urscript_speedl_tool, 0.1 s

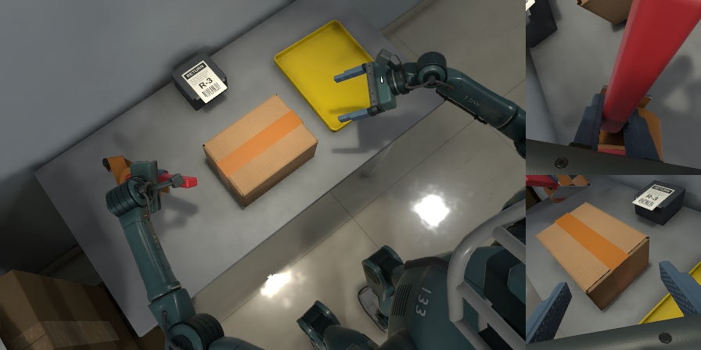R 183 946 509, -84 54 -3, -4 0 100, 96. L -257 1015 329, 8 87 48, 4 48 -88, 22. Base. Camera 1906, -1 95 32, 100 1 0

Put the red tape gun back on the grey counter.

speedl(in_tool([0.000, 0.000, 0.000, 0.00, 0.00, 0.00]), a=5) # right
rq_move(32) # right
speedl(in_tool([-0.014, 0.002, 0.058, -0.19, -0.21, 0.63]), a=5) # left
rq_move(254) # left
set_base([0.000, 0.000, 0.00])
